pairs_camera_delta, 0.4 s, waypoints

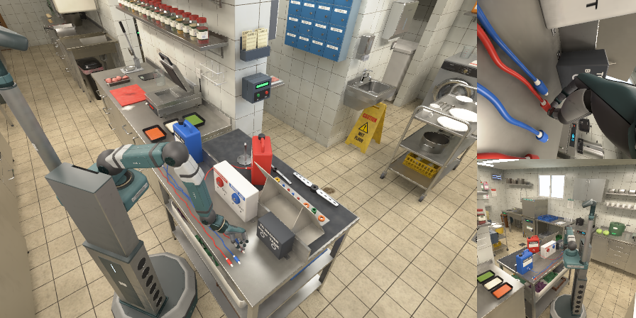R 17 428 1230, 28 96 4, 91 -28 31, 0, tips 15 39 123, 16 54 124, 6 44 70. Base. Camera 1138, 1 -77 -64

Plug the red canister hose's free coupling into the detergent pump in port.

position x=-3 y=-6 z=+1 rotation rx=-1.5 ry=-0.3 rz=-1.5 thumb thumb_x=+0 thumb_y=-3 thumb_z=+0 index index_x=+0 index_y=+2 index_z=+0 middle middle_x=+0 middle_y=+0 middle_z=+0 | base forward=+0 left=+0 turn_left=+0.0
